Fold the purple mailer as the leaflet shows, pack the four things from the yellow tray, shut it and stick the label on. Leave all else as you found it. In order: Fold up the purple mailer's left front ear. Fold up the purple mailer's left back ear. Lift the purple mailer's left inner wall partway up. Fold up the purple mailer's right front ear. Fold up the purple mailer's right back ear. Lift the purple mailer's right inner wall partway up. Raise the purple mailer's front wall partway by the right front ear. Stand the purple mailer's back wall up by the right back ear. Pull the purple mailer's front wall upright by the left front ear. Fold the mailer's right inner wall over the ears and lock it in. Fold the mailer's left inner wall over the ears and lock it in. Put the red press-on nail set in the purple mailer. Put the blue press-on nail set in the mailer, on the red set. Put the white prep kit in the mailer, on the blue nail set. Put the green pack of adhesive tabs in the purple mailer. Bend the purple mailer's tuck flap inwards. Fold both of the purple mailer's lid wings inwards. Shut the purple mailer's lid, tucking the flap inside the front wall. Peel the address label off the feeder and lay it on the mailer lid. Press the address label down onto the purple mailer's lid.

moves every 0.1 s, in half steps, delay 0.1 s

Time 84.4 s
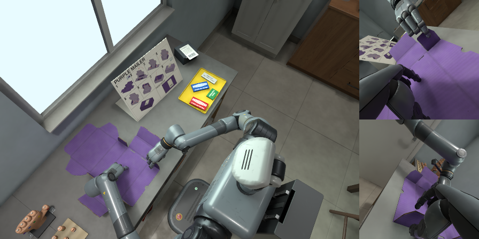C564 R485793324482598489426479436020t517521624i526572625m506544575r487540567e594755374 L440805312493599509446504416064t517510622i528403626m506456575r487460567e481751220

hold
Rt500503500i500498500
Rt500505500i499495500
Rt500505500
Rt500505500i499495500
Rt500504500i499495500
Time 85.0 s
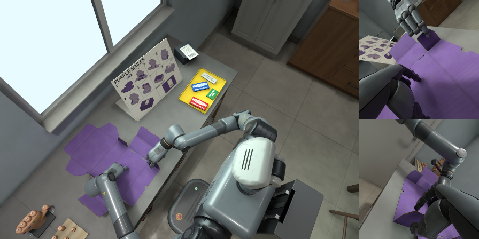C564 R485793324482598489426479436013t517526624i525567625m506544575r487540567e594755374 L440805312493599509446504416064t517510622i528403626m506456575r487460567e481751220

Rt500504500i499495500
Rt500504500i499494500
Rt500504500i499494500
Rt500505500i499494500
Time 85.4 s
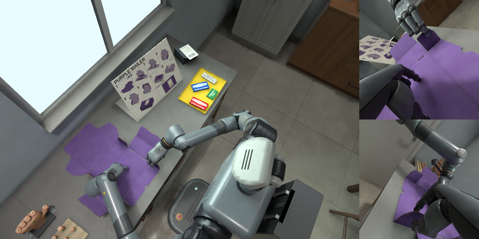C564 R485793324482598489426479436005t517531624i525560625m506544575r487540567e594755374 L440805312493599509446504416064t517510622i528403626m506456575r487460567e481751220

Rt500505500i499494500
Rt500505500i499494500
Rt500505500i499494500
Rt500505500
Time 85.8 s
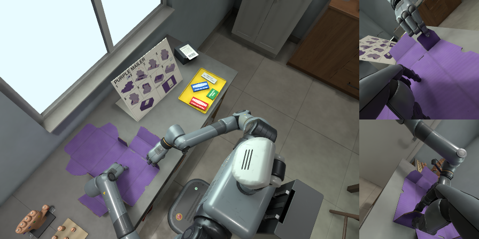C564 R485793324482598489426479436000t517536624i524554626m506544575r487540567e594755374 L440805312493599509446504416064t517510622i528403626m506456575r487460567e481751220

Rt500505500i500497499
Rt501505498i500493497
Rt502512495i499486494m500500497r500500497
Rt502518493i498480491
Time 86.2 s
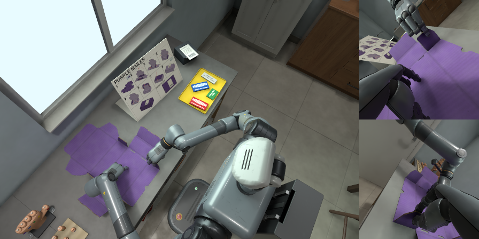C564 R485794325482598489426479436000t517538624i524552625m506544574r487540566e595755374 L440805312493599509446504416064t517510622i528403626m506456575r487460567e481751220

Rt502518493m500500497r500500497
R493502502498500499500m500500497r500500497
R489498507497500501500m500500497r500500497
R483494511496500501500m500500497r500500497
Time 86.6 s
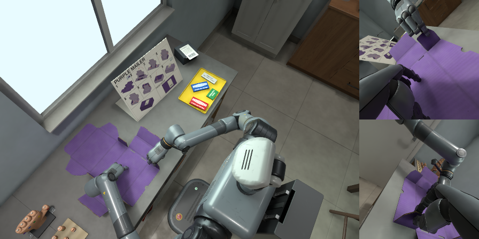C564 R485793325481597488426478436000t516538623i524550625m506544570r487540562e594755374 L440805312493599509446504416064t517510622i528403626m506456575r487460567e481751220

R476492515495498502500
R470490521495496502500t503518493m500500497r500500497
R464492526494496504500
R459496528494496504500
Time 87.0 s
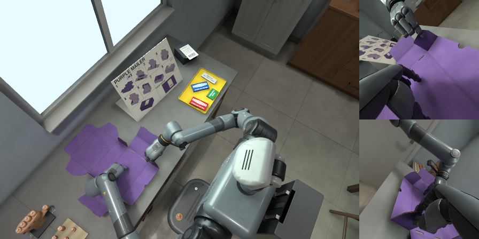C564 R480791328480597483428474436000t517538623i524550625m506544567r487540559e591754377 L440805312492599510447504416064t517510622i528403626m506456575r487460567e481751220

R456502531494496504500m500500497r500501498
R456508531492494504500
R458516530492494504500
R460522531491496501500m500501499r500502499
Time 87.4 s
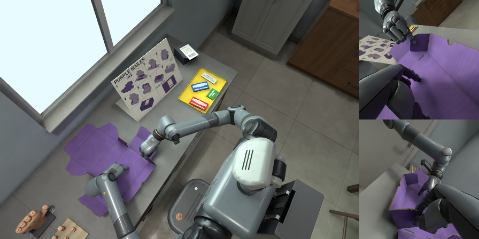C564 R473791332478595478431469435000t517538623i524551625m506544564r487541557e584751379 L440805312492599510447504416064t517510622i528403626m506456575r487460567e481751220

R463528528489496496500
R466530524487496494500
R472530520487496494500
R480528516491498495500
